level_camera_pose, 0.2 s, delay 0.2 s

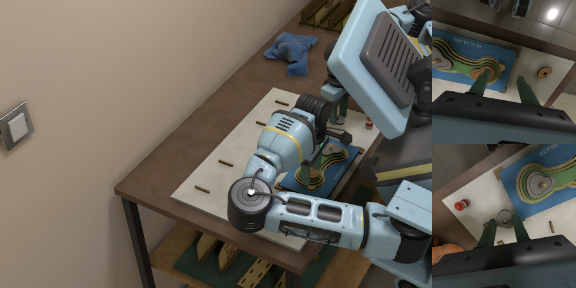R 267 1121 1442, 0 100 0, -73 0 -68, 35. L 162 1120 1209, 0 100 1, -52 0 -86, 58. Base. Camera 2027, -5 64 77, 100 8 0
R567780611500600500427500432035 L541780552500600501448500414058 B500500500

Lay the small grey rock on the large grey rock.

R562780597500600500490500400000 L529783529500600500411500455058
